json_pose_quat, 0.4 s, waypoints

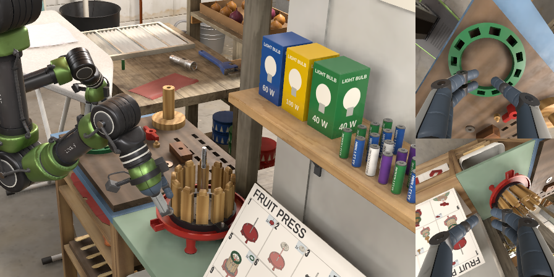R 329 -478 1032, 48 22 -85, 13 94 31, 22, tips 0 -20 145, 12 19 147, -12 19 146. L 400 228 886, 1 -2 -100, 78 63 0, 21, tips 0 20 145, 12 -19 147, -12 -19 146. Base. Camera -115 -1528 1773, 41 79 -46, 90 -44 3
{"right": {"position": [0.329, -0.478, 1.032], "rotation": [0.234, 0.100, 0.957, 0.138], "gripper": 0.022, "thumb": [0.000, -0.020, 0.145], "index": [0.012, 0.019, 0.147], "middle": [-0.012, 0.019, 0.146]}, "left": {"position": [0.400, 0.228, 0.886], "rotation": [0.011, 0.429, 0.903, -0.007], "gripper": 0.021, "thumb": [0.000, 0.020, 0.145], "index": [0.012, -0.019, 0.147], "middle": [-0.012, -0.019, 0.146]}, "base": [0.000, 0.000, 0.000]}

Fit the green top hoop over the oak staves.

{"right": {"position": [0.330, -0.478, 1.032], "rotation": [0.233, 0.095, 0.958, 0.139], "index": [0.012, 0.018, 0.147], "middle": [-0.012, 0.018, 0.146]}, "left": {"position": [0.398, 0.237, 0.867], "rotation": [0.003, 0.432, 0.902, 0.000]}}
